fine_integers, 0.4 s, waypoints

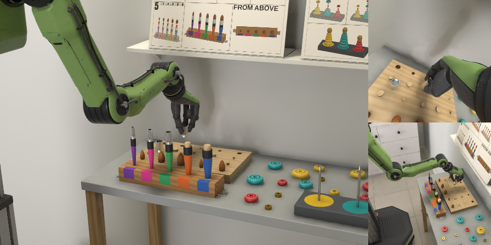R 602 -219 111, 0 0 -100, 99 -17 0, 12, tips 15 33 124, 25 60 126, 6 60 125, -10 40 58. Base. Camera -969 -985 707, 85 42 -31, 43 -90 -3
60209,-21863,11054,24019,20201,55,1214,1461,3320,12397,2462,6036,12560,585,6031,12509,-978,4037,5823,0,0,0

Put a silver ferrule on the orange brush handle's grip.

53148,-26202,14937,25721,18139,0,45,1761,5520,11597,2159,4837,12163,585,5031,12009,-977,4113,5701,2,-3,2
